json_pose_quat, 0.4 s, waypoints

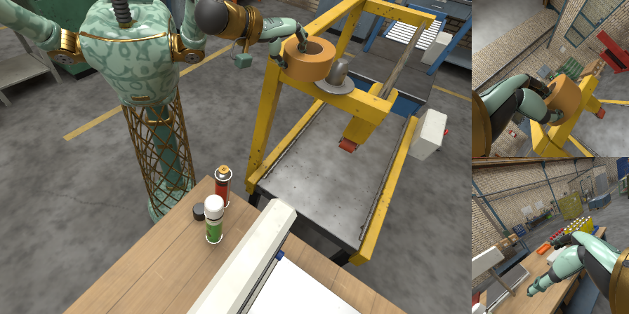R 458 -298 463, 35 88 -33, 93 -36 4, 81, tips 13 -10 103, 18 89 104, 3 90 105. L 373 401 546, -14 54 -83, 20 -80 -56, 24, tips 13 -20 104, 17 -56 105, 4 -58 105. Camera 826 193 793, -61 15 -78, 14 99 7
{"right": {"position": [0.458, -0.298, 0.463], "rotation": [0.316, -0.665, -0.471, -0.486], "gripper": 0.081, "thumb": [0.013, -0.010, 0.103], "index": [0.018, 0.089, 0.104], "middle": [0.003, 0.090, 0.105]}, "left": {"position": [0.373, 0.401, 0.546], "rotation": [0.291, -0.949, -0.117, 0.037], "gripper": 0.024, "thumb": [0.013, -0.020, 0.104], "index": [0.017, -0.056, 0.105], "middle": [0.004, -0.058, 0.105]}}

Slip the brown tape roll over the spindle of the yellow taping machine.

{"right": {"position": [0.458, -0.296, 0.463], "rotation": [0.316, -0.664, -0.472, -0.486]}, "left": {"position": [0.349, 0.459, 0.545], "rotation": [0.294, -0.948, -0.118, 0.035], "gripper": 0.009, "thumb": [0.013, -0.029, 0.103], "index": [0.018, -0.051, 0.104], "middle": [0.004, -0.055, 0.104]}}
